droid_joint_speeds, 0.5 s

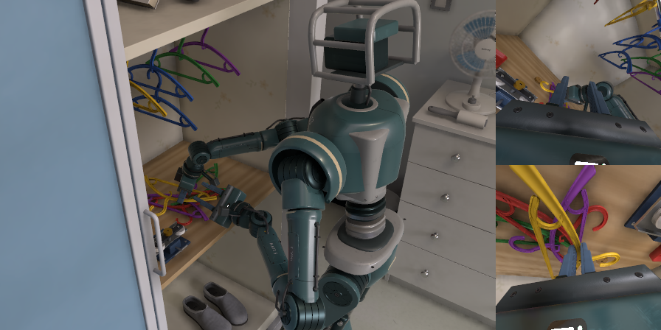R joints 57 -12 -65 49 33 -72 -152, 567 112 69, 35 12 -93, -46 89 -5, 10. L joints -30 35 -21 139 -73 -38 -53, 381 211 231, 100 -3 8, -7 -76 65, 36. Torso joints 459. Base. Camera -388 1065 1084, 48 -68 -55, -82 -57 -1

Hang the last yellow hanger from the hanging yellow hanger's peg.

[-0.08, 0.07, 0.02, 0.24, -0.10, -0.03, 0.28, 1.00, -0.02, 0.00, 0.02, -0.07, -0.11, 0.08, 0.20, 0.67, 0.000, 0.000, 0.000, 0.000]
